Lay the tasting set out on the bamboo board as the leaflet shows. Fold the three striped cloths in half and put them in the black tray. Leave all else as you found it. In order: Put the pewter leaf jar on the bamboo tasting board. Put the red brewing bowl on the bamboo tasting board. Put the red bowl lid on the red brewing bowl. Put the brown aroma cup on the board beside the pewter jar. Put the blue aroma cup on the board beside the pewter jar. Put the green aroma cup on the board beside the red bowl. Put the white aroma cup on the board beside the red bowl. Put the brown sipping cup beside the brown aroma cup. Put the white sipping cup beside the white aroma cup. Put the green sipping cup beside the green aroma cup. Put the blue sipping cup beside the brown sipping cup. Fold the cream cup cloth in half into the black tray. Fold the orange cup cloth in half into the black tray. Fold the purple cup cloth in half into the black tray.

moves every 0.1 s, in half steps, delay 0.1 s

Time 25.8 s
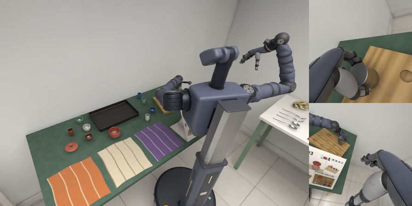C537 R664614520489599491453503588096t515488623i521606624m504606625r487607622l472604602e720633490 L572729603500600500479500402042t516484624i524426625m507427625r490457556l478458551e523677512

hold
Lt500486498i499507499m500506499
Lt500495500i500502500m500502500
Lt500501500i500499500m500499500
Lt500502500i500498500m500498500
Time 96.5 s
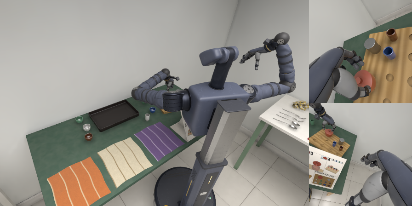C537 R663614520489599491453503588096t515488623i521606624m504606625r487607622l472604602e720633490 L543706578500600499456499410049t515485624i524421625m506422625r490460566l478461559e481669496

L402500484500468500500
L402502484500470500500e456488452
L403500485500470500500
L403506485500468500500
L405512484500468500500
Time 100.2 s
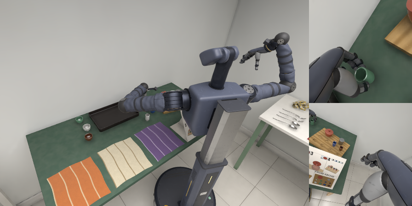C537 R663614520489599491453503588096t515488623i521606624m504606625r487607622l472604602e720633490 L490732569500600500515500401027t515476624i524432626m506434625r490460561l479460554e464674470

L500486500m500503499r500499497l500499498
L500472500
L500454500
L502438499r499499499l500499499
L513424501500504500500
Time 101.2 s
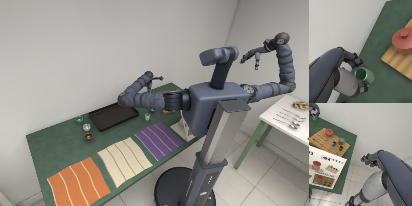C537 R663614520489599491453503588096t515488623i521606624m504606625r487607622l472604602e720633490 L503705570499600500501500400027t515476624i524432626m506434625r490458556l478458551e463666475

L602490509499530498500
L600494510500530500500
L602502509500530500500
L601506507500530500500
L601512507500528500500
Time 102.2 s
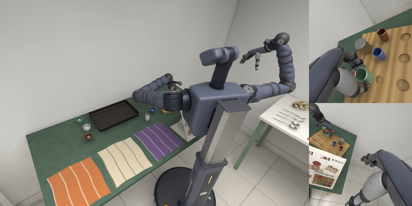C537 R664614520489599491453503588096t515488623i521606624m504606625r487607622l472604602e720633490 L553715574500600500453500412027t515475624i524432626m506434625r490458556l478458551e484673496

L499544498t500490498r500499499
L499530498t501492498i500505499m500503499
L500514500501500502500
hold
Li499505499
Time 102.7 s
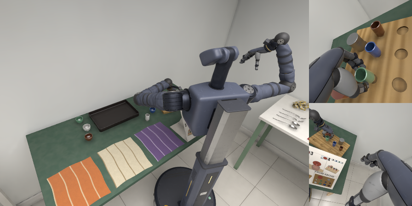C537 R664614520489599491453503588096t515488623i521606624m504606625r487607622l472604602e720633490 L553724574500600500452500412027t514476624i524433625m506434625r490457556l478458551e486678495

hold
hold
L498504501496500501500
L499510503491500501500
L501514502493500500500t502492499
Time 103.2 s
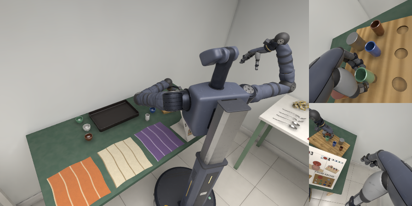C537 R663614520489599491453503588096t515488623i521606624m504606625r487607622l472604602e720633490 L553725574500600498452498412027t514476624i524432626m506434625r490457556l478458551e486678495

L500514500
L500512500
L500510500
hold
hold
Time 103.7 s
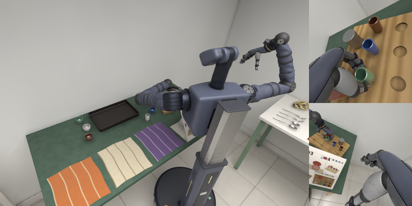C537 R663614520489599491453503588096t515488623i521606624m504606625r487607622l472604602e720633490 L553728574500600496452496412027t515476624i524432626m506434625r490457556l478458551e487679496

hold
Lt501496499i500503499m500501499
Lt500499500i500500501m500501500
Lt500501500i500498500m500498500
Lt500503500i500497500m500497500
Lt500504500i500496499m500496500
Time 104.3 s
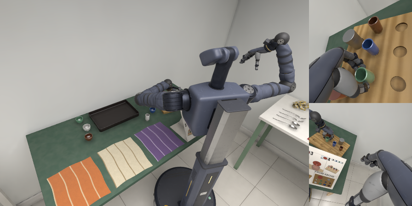C537 R664614520489599491453503588096t515488623i521606624m504606625r487607622l472604602e720633490 L553728574500600496452496412030t515477625i524431626m506433625r490457556l478458551e487679496

Lt500507500i500492500m500491500r500501502l500501501
Lt500507500i500492500m500490500r500503503l500500503
Lt500504500r500501505l500501504
Li499498500r500501503
Lr500500502l501502504
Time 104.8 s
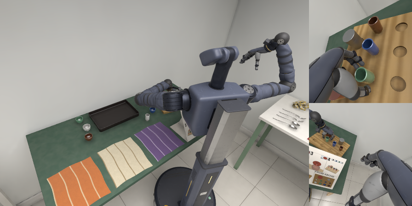C537 R664614520489599491453503588096t515488623i521606624m504606625r487607622l472604602e720633490 L553728574500600496452496412048t515485624i524421626m506422625r490459560l478459555e487679496

Lr500500502
Lr500500502l501501503
Lr500500502
Lr500500502l500500502
Lr500500502l500500501
L499494498r500500502
L499480498
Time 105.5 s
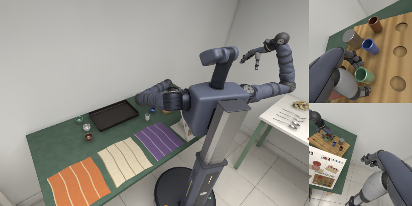C537 R664614520489599491453503588096t515488623i521606624m504606625r487607622l472604602e720633490 L553728574500600496452496412049t515485624i523421626m506421625r490459564l479461560e487679496

L498460501
L499446498
L488436486500498500500
L471434467500496500500
L453442447500492500500e442470464
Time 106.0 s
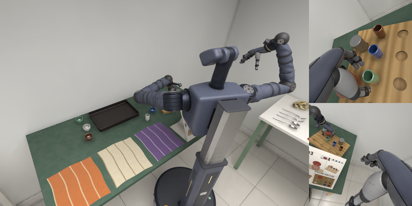C537 R664614520489599491453503588096t515488623i521606624m504606625r487607622l472604602e720633490 L552717573500600496453496412049t515485624i523421626m506421625r490459565l479461560e485674496

L439462430500490500500
L432480423500490500500
L431490419500490500500
L431496419500488500500
L429500420500488500500
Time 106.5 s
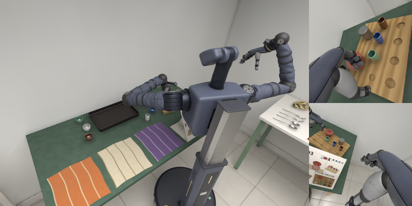C537 R663614520489599491453503588096t515488623i521606624m504606625r487607622l472604602e720633490 L536707555500600498461498408049t515485624i523421626m506421625r490459565l479461560e467669480

L429502420500490500500
L429502420500490500500
L429504420500488500500
L432508420500488500500
L433518422500490500500
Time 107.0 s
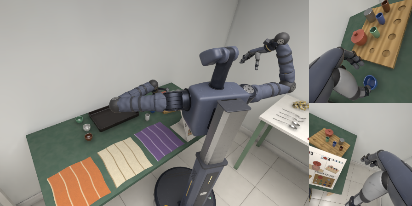C537 R663614520489599491453503588096t515488623i521606624m504606625r487607622l472604602e720633490 L516707533500600499471499404049t515485624i523421626m506421625r490459565l479461560e454661451

L434530424500490500500
L444548439500492500500
L462570458500494500500
L478578478
L492572491
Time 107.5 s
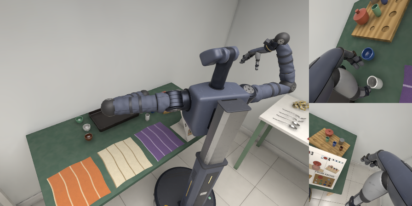C537 R664613519489599491453503588096t515488623i521606624m504606625r487607622l472604602e720633490 L501718515500600500480500402049t515485624i523421626m506421625r490459565l479461560e451647429

L499556498
L500538500
L502522499
L500510500
L500502500
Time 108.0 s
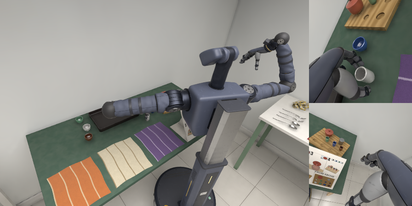C537 R663614520489599491453503588096t515488623i521606624m504606625r487607622l472604602e720633490 L500732514500600500480500402049t515485624i523421626m506421625r490459565l479461560e451652430

hold
hold
Lt500495500i500505500m500505500
hold
Lt500495500i500506500m500505500
Lt500495500i500506500m500505500
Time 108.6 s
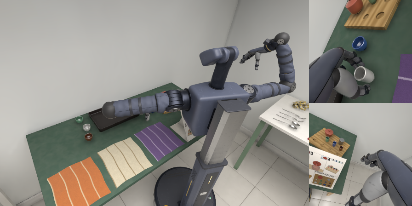C537 R663614520489599491453503588096t515488623i521606624m504606625r487607622l472604602e720633490 L500732514500600500480500402040t515481625i523426626m506426625r490459565l479461560e451652430

Lt500496500i500506500m500505500
Lt500496500i500506500m500505500
Lt500495500i500506500m500505500
Lt500500499i500501499m500505500
Lm500505500
